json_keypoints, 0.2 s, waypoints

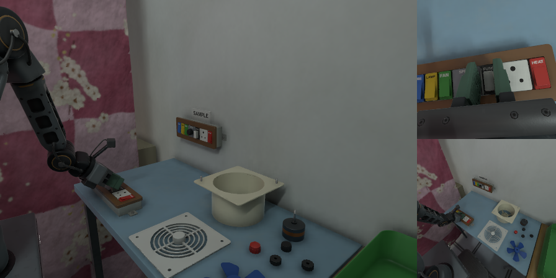R 408 251 868, 76 9 -64, 12 -99 1, 21. Base. Camera 207 -607 1242, 52 81 -27, 84 -55 -1
{"arm": {"points": [316.5, 240.7, 945.7, 405.3, 271.2, 868.2, 410.1, 230.9, 868.5]}, "base": [0.0, 0.0, 0.000]}

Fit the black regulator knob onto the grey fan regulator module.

{"arm": {"points": [316.7, 240.7, 957.8, 404.9, 274.8, 880.1, 410.6, 227.6, 880.4]}}
